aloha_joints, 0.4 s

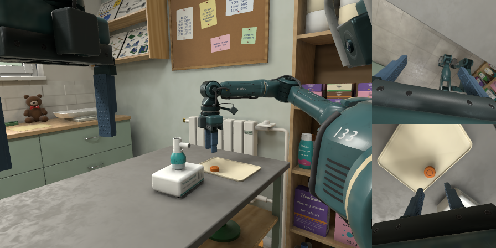R joints 122 51 -112 95 -71 90 -1, 475 -275 99, 1 1 -100, -66 75 0, 44. L joints -17 135 36 82 132 -105 19, 408 363 285, 0 0 -100, 0 -100 0, 110. Torso joints 256. Base. Camera 197 522 334, 42 -89 -17, -91 -42 -4
[-0.299, 2.350, 0.634, 1.431, 2.296, -1.830, 0.329, 1.00, 2.121, 0.886, -1.963, 1.660, -1.231, 1.578, -0.012, 0.40, 0.256, 0.000, 0.000, 0.000]

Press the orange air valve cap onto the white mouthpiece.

[-0.299, 2.350, 0.633, 1.432, 2.296, -1.830, 0.329, 1.00, 2.063, 0.959, -2.004, 1.724, -1.300, 1.498, -0.224, 0.40, 0.256, 0.000, 0.000, 0.000]
